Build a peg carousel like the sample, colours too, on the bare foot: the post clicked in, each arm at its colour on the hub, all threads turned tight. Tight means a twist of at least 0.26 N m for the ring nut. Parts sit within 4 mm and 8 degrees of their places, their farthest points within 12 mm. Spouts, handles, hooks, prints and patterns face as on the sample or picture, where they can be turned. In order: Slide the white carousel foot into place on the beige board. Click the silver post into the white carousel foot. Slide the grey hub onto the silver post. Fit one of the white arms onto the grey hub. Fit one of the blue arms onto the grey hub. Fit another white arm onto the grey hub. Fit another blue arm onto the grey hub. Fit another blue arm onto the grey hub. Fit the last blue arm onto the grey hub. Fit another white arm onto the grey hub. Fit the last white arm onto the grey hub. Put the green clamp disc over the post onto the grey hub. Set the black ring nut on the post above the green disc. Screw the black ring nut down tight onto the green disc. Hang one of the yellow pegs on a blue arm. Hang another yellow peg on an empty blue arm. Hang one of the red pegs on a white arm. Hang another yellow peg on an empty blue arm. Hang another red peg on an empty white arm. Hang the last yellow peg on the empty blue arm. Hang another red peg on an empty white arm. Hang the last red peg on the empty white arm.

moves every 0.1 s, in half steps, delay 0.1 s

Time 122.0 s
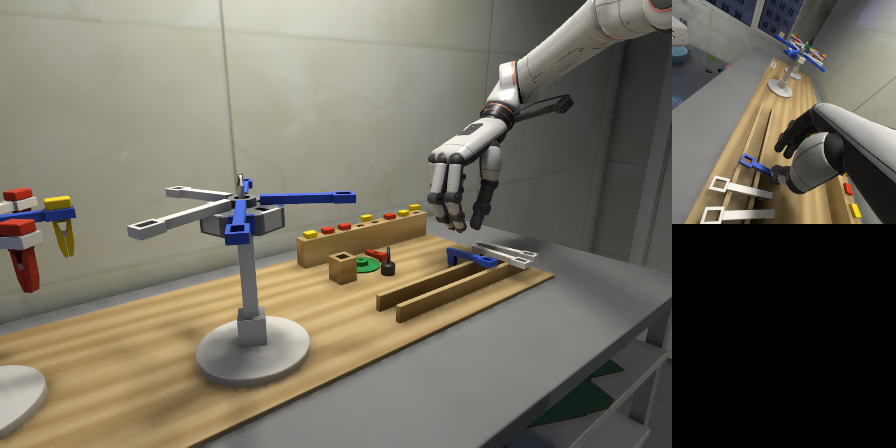C517 R556553439498599487409493460023t521545677i534589678m509589678r486557592l469557583e590471365

R501524498l501499501
R501516498l501499501
R501506498
hold
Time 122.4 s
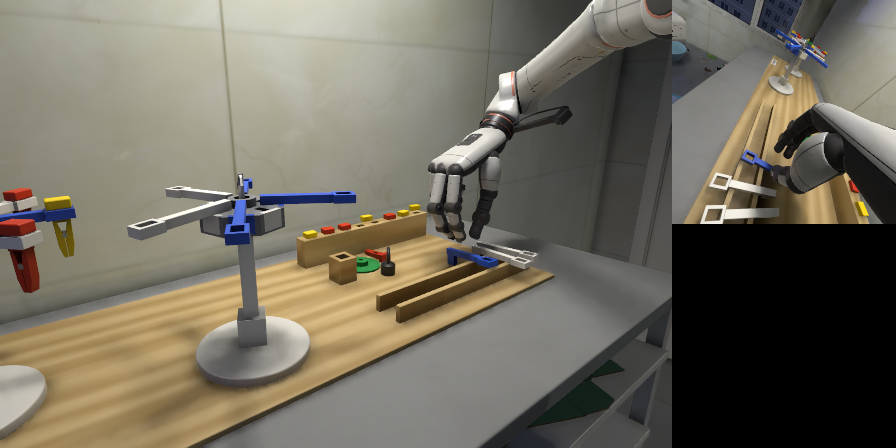C517 R556557439498599487409493460023t521545677i534588678m509589678r486557594l470555584e590473366

hold
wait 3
R502514499500496500500
R504530501500492500500
R502536501500492500500
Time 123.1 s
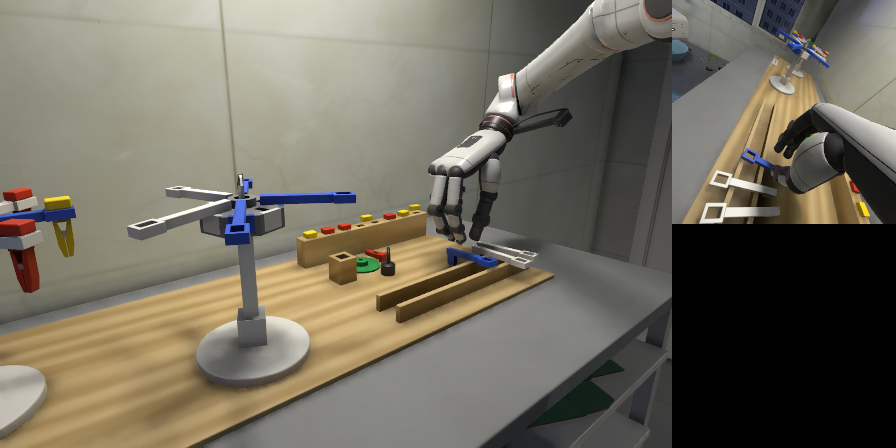C517 R556560440498599487410493457023t521545677i534588678m509589678r486557594l470555584e590476367

R502532501500494500500
R501528498
R501522498
R501512496
